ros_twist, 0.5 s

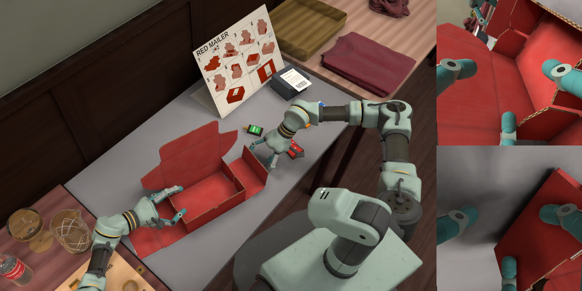R 493 -200 56, 8 47 -88, -2 88 47, 72, tips 0 -44 147, 39 21 146, -38 22 147. L 500 140 109, 8 -96 -25, -85 6 -52, 76, tips 0 46 147, 39 -23 147, -40 -23 147. Base. Camera -65 337 1185, 50 -32 -81, -54 -84 0

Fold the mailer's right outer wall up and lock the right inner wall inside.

right_twist: {linear: {x: -0.003, y: 0.115, z: 0.042}, angular: {x: 0.82, y: -0.15, z: 0.01}}
right_gripper: {position: 0.072}
right_thumb: {thumb_x: 0.000, thumb_y: 0.000, thumb_z: 0.000}
right_index: {index_x: -0.001, index_y: 0.003, index_z: 0.001}
right_middle: {middle_x: 0.000, middle_y: 0.000, middle_z: 0.000}
left_twist: {linear: {x: 0.000, y: -0.001, z: 0.000}, angular: {x: 0.00, y: 0.00, z: 0.00}}
left_gripper: {position: 0.085}
left_thumb: {thumb_x: 0.000, thumb_y: -0.002, thumb_z: 0.000}
left_index: {index_x: 0.000, index_y: 0.000, index_z: 0.000}
left_middle: {middle_x: 0.000, middle_y: 0.000, middle_z: 0.000}
cmd_vel: {linear: {x: 0.000, y: 0.000}, angular: {z: 0.000}}
